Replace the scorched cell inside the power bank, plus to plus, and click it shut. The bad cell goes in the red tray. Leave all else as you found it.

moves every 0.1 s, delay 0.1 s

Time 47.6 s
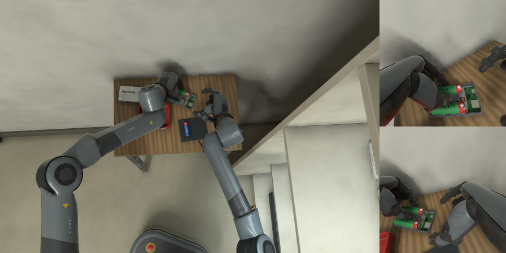C576 R512785343440576523544508589047t517503624i527589625m506544575r487540566e550754221 L493789357530595494493496400006t517470624i525438625m506455563r486457556e421709271

Lt500503500i500497500
Li500498500
Lt500503500
hold
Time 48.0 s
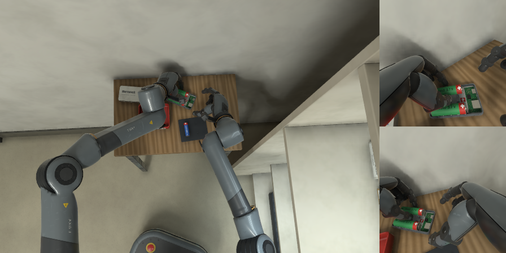C576 R512785343440576523544508589047t517503624i527589625m506544575r487540566e550754221 L492790357530595494493496400010t517472624i525436625m506455563r486457556e421709271

hold
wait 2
L500496500
L500492500i500502500m500501512r500503510
L500489500i500504500
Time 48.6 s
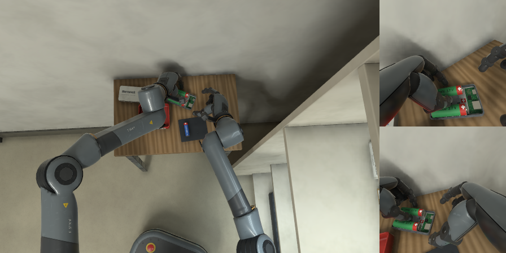C576 R512785343440576523544508589047t517503624i527589625m506544575r487540566e550754221 L492789357530595494493496400012t517474623i525435625m506455563r486457556e421709271

L500490499i500504500
L500494499499499500500i500505500r500500503
L500497500t501495499i500504499r500500501
L501499500499500500500t502481495i499516493m500500498r500500498
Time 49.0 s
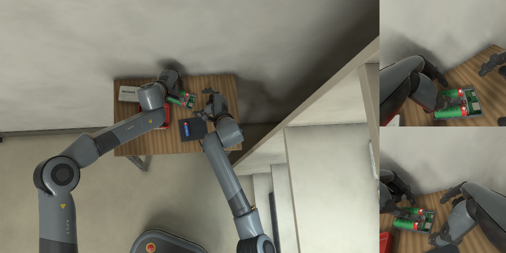C576 R512785343440576523544508589047t517503624i527589625m506544575r487540566e550754221 L492785357530595494494495400009t517474623i525440625m506456575r487460566e420707271

L501501500499500500500t500496500i500501500m500501500r500500501
L500505500t499500501r500500501
L500508499t499503502m500500501r500500501
L500509499t500499501
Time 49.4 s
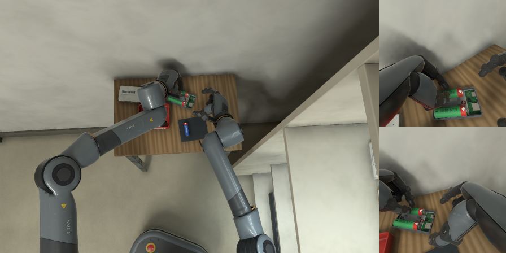C576 R512785343440576523544508589047t517503624i527589625m506544575r487540566e550754221 L493786357530595493494494400000t517466623i524445624m506457575r487460567e421708271

L500509500t501496499i500505498m500500499r500500499
L500509500t500494498i499507498m500500498r500500498
Lt500496499i499505499
L499499500t500499500i500501500m500500501r500500501e501496500
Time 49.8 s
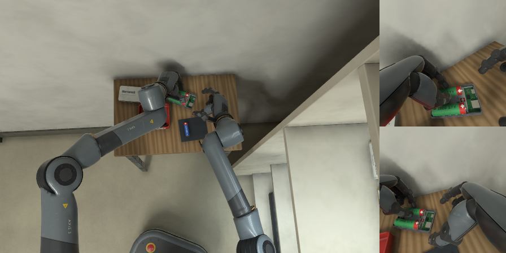C576 R512785343440576523544508589047t517503624i527589625m506544575r487540566e550754221 L493789357530595493494494400000t517467623i524444624m506456574r487460566e421709271

L499492500t501500500i500498500e500491499
L500489501t500501500i500498500
L500490500t500501500i500497500
L500494499
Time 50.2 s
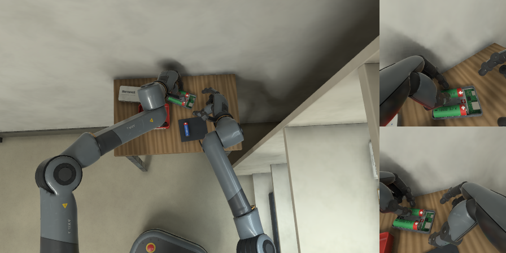C576 R512786343440576523544508589047t517503624i527589625m506544575r487540566e550754221 L493786357530595492494494400001t517467623i524443624m506457575r487460567e421707271

Li500498500
hold
hold
L500496500t500504500i500496500
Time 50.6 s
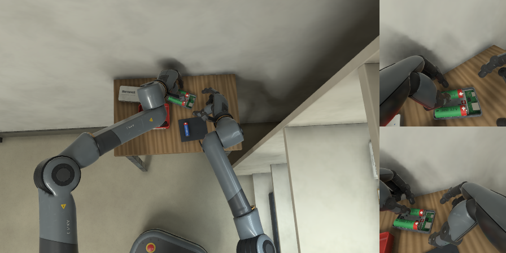C576 R512785343440576523544508589047t517503624i527589625m506544575r487540566e550754221 L493785357530595493494494400003t517468623i525440624m506456575r487460567e421706271

L498492500t500509500i501491500
L491492499500499499500t500514500i501486500
L482495498500497499500t500517500i502483500
L475498499500497499500t500518500i502483500
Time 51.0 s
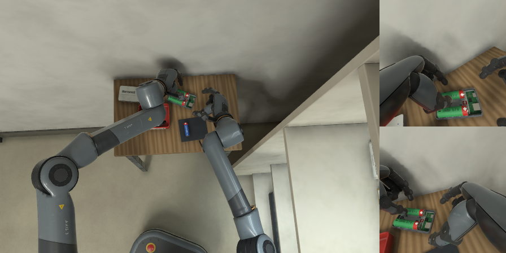C576 R512785343440576523544508589047t517503624i527589625m506544575r487540566e550754221 L491782357531595493495494400015t517476623i526431624m506456575r487460567e419705270

L472500499500497499500t500515500i501486500
L471500498500497499500
L471500497500496498500e479494493
L471501498501496498500
